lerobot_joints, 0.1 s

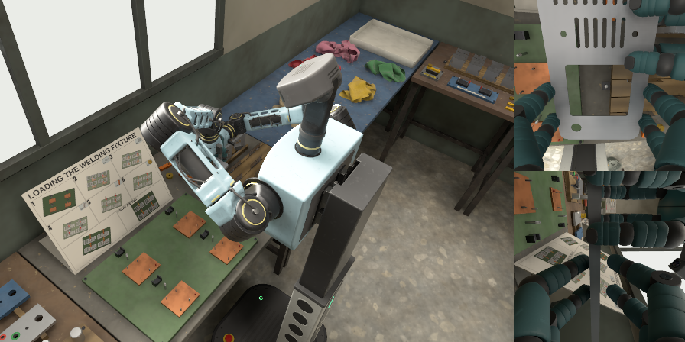R joints 46 49 -72 82 -14 60 67, 470 -74 164, -1 100 0, 0 0 100, 15, tips 19 -16 130, 19 15 131, -19 15 131, -19 -16 131. L joints 121 3 -125 98 -57 53 -14, 400 -43 166, -2 -8 -100, 1 -100 7, 85, tips 19 51 132, 19 -51 132, -19 -51 132, -19 51 132. Torso joints 766. Base. Camera -224 728 1139, 35 -62 -70, -81 -58 10
{"right_j1.pos": 46.0, "right_j2.pos": 49.2, "right_j3.pos": -72.0, "right_j4.pos": 82.3, "right_j5.pos": -14.1, "right_j6.pos": 59.6, "right_j7.pos": 67.0, "right_grip.pos": 14, "right_thumb_x.pos": 18.6, "right_thumb_y.pos": -16.0, "right_thumb_z.pos": 130.4, "right_index_x.pos": 18.6, "right_index_y.pos": 15.5, "right_index_z.pos": 130.7, "right_middle_x.pos": -18.6, "right_middle_y.pos": 15.4, "right_middle_z.pos": 131.1, "right_ring_x.pos": -18.6, "right_ring_y.pos": -15.6, "right_ring_z.pos": 130.8, "left_j1.pos": 120.8, "left_j2.pos": 2.7, "left_j3.pos": -124.8, "left_j4.pos": 98.4, "left_j5.pos": -56.6, "left_j6.pos": 53.2, "left_j7.pos": -14.2, "left_grip.pos": 76, "left_thumb_x.pos": 18.6, "left_thumb_y.pos": 50.5, "left_thumb_z.pos": 131.6, "left_index_x.pos": 18.6, "left_index_y.pos": -51.1, "left_index_z.pos": 131.8, "left_middle_x.pos": -18.6, "left_middle_y.pos": -50.8, "left_middle_z.pos": 131.8, "left_ring_x.pos": -18.6, "left_ring_y.pos": 50.9, "left_ring_z.pos": 132.1, "t1.pos": 765.9, "forward.pos": 0.0, "left.pos": 0.0, "turn_left.pos": 0.0}

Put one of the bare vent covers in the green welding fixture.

{"right_j1.pos": 45.9, "right_j2.pos": 49.6, "right_j3.pos": -71.9, "right_j4.pos": 81.8, "right_j5.pos": -14.0, "right_j6.pos": 60.4, "right_j7.pos": 66.8, "right_grip.pos": 14, "right_thumb_x.pos": 18.6, "right_thumb_y.pos": -16.0, "right_thumb_z.pos": 131.4, "right_index_x.pos": 18.6, "right_index_y.pos": 16.0, "right_index_z.pos": 130.7, "right_middle_x.pos": -18.6, "right_middle_y.pos": 16.1, "right_middle_z.pos": 131.1, "right_ring_x.pos": -18.6, "right_ring_y.pos": -16.4, "right_ring_z.pos": 130.8, "left_j1.pos": 121.4, "left_j2.pos": 4.3, "left_j3.pos": -125.4, "left_j4.pos": 100.3, "left_j5.pos": -57.1, "left_j6.pos": 52.7, "left_j7.pos": -14.2, "left_grip.pos": 63, "left_thumb_x.pos": 18.6, "left_thumb_y.pos": 29.2, "left_thumb_z.pos": 131.5, "left_index_x.pos": 18.6, "left_index_y.pos": -16.3, "left_index_z.pos": 129.4, "left_middle_x.pos": -18.6, "left_middle_y.pos": -16.1, "left_middle_z.pos": 129.4, "left_ring_x.pos": -18.6, "left_ring_y.pos": 17.5, "left_ring_z.pos": 130.0, "t1.pos": 765.9, "forward.pos": -0.1, "left.pos": -0.2, "turn_left.pos": 0.0}
